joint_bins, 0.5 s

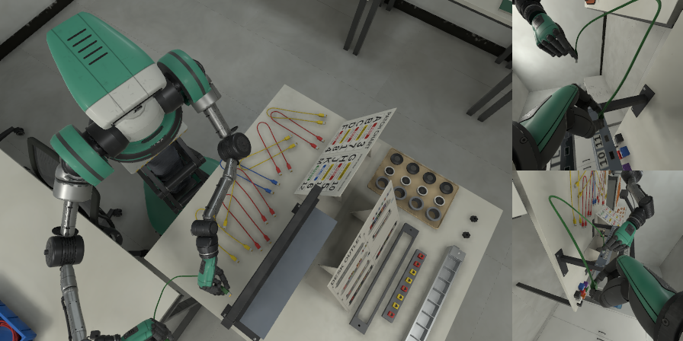R joints 48 50 -9 70 103 -81 -129, 619 -385 229, 79 21 -58, -26 97 0, 2, tips 15 35 124, 16 59 125, 7 45 63, -10 43 56, -22 41 51. L joints 64 -2 -58 78 18 -54 -31, 626 -168 201, 78 11 -62, -16 99 -3, 0, tips 12 -36 123, 17 -58 125, 7 -45 63, -10 -44 56, -22 -42 51. Torso joints 227. Base. Camera 714 -104 1310, -26 25 -93, 70 71 0

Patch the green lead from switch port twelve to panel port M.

128 128 128 126 128 127 127 0 128 127 129 128 128 128 128 128 128 128 128 128 128 128 128 131 127 130 117 140 136 119 0 127 141 135 124 115 136 128 128 128 128 128 128 128 128 128 128 128 128 128
